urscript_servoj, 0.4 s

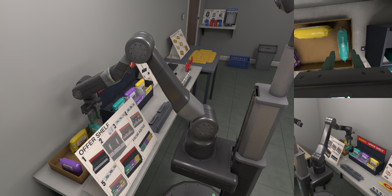R joints -16 46 72 0 63 17, 627 95 142, 0 -1 -100, -2 -100 1, 42. Torso joints 508. Base. Camera 4 684 784, 37 -75 -54, -91 -42 -4
servoj([-0.2817, 0.7949, 1.2514, -0.0062, 1.0943, 0.3026])
rq_move(158)
set_torso([0.508])
set_base([0.000, 0.000, 0.0000])

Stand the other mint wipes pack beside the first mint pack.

servoj([-0.2801, 0.8089, 1.2583, -0.0016, 1.0727, 0.3004])
set_base([0.000, 0.000, -0.0001])
